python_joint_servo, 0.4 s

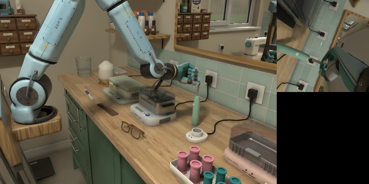R joints 19 25 -4 125 -27 -49 -61, 840 -259 195, 72 -60 -34, 65 76 4, 0, tips 18 36 106, 19 54 108, 6 45 63, -10 43 56, -22 42 51. Torso joints 665. Camera 162 -920 483, 47 82 -34, 87 -50 0
arm.servo_j([0.331, 0.434, -0.062, 2.189, -0.480, -0.854, -1.060])
arm.gripper.move(0.000)
arm.move_thumb(0.018, 0.036, 0.106)
arm.move_index(0.019, 0.054, 0.108)
arm.move_middle(0.006, 0.045, 0.063)
arm.move_ring(-0.010, 0.043, 0.056)
arm.move_little(-0.022, 0.042, 0.051)
torso.move(0.665)

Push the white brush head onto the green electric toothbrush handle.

arm.servo_j([0.329, 0.451, -0.064, 2.192, -0.473, -0.871, -1.070])
arm.move_thumb(0.019, 0.043, 0.103)
arm.move_index(0.020, 0.047, 0.104)
arm.move_middle(0.006, 0.044, 0.063)
arm.move_ring(-0.010, 0.043, 0.055)
arm.move_little(-0.021, 0.041, 0.052)
